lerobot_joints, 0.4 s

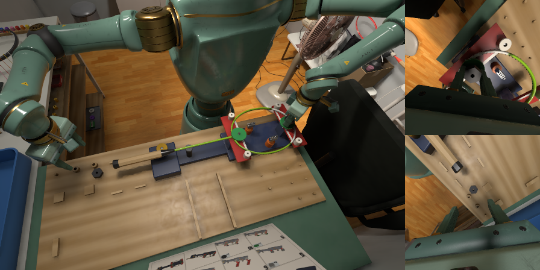R joints 116 112 -97 111 -135 122 -101, 282 -576 192, 0 1 -100, 84 -54 -1, 68. L joints 125 33 -128 129 112 -69 134, 376 148 129, -1 0 -100, 46 -89 0, 32. Torso joints 268. Base. Camera 631 -325 733, -45 21 -87, 37 93 3
{"right_j1.pos": 115.9, "right_j2.pos": 112.3, "right_j3.pos": -97.3, "right_j4.pos": 110.5, "right_j5.pos": -134.6, "right_j6.pos": 122.3, "right_j7.pos": -101.2, "right_grip.pos": 62, "left_j1.pos": 125.4, "left_j2.pos": 33.4, "left_j3.pos": -128.1, "left_j4.pos": 129.0, "left_j5.pos": 112.3, "left_j6.pos": -69.3, "left_j7.pos": 133.9, "left_grip.pos": 29, "t1.pos": 268.0, "forward.pos": 0.0, "left.pos": 0.0, "turn_left.pos": 0.0}

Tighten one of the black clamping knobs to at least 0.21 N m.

{"right_j1.pos": 115.9, "right_j2.pos": 112.3, "right_j3.pos": -97.3, "right_j4.pos": 110.5, "right_j5.pos": -134.6, "right_j6.pos": 122.3, "right_j7.pos": -101.3, "right_grip.pos": 62, "left_j1.pos": 122.0, "left_j2.pos": 35.2, "left_j3.pos": -124.2, "left_j4.pos": 129.1, "left_j5.pos": 111.9, "left_j6.pos": -73.6, "left_j7.pos": 105.0, "left_grip.pos": 0, "t1.pos": 268.0, "forward.pos": 0.0, "left.pos": -0.2, "turn_left.pos": 0.0}
